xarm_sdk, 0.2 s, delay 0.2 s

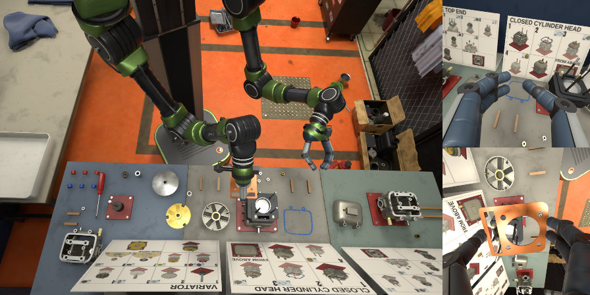R 591 -50 273, 12 7 -99, -86 51 -7, 90, tips 0 -54 145, 12 53 147, -12 53 147. L 656 224 261, 85 -33 -41, -37 -93 -1, 18, tips 0 18 146, 12 -17 147, -12 -17 146. Base. Camera 740 -253 1080, -34 23 -91, 48 88 4
right.set_servo_cartesian([590.7, -49.9, 273.0, -175.8, 7.1, -120.1])
right.set_gripper_position(608)
right.move_thumb(0.0, -54.0, 145.4)
right.move_index(11.5, 53.3, 146.6)
right.move_middle(-11.5, 53.3, 146.8)
left.set_servo_cartesian([656.1, 223.5, 261.4, -179.2, -65.7, -22.3])
left.set_gripper_position(122)
left.move_thumb(0.0, 18.4, 145.7)
left.move_index(11.5, -16.8, 146.8)
left.move_middle(-11.5, -16.8, 146.4)
base.move(0.0, 0.0, 0.0)

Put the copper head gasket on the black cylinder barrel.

right.set_servo_cartesian([658.0, -13.0, 273.2, -180.4, 2.9, -119.9])
right.set_gripper_position(507)
right.move_thumb(0.0, -49.3, 146.4)
right.move_index(11.5, 48.8, 147.4)
right.move_middle(-11.5, 48.8, 147.3)
left.set_servo_cartesian([656.3, 223.5, 261.4, -179.1, -65.7, -22.5])
left.set_gripper_position(121)
left.move_index(11.5, -16.7, 146.9)
left.move_middle(-11.5, -17.0, 146.3)
base.move(0.0, 0.2, 0.0)
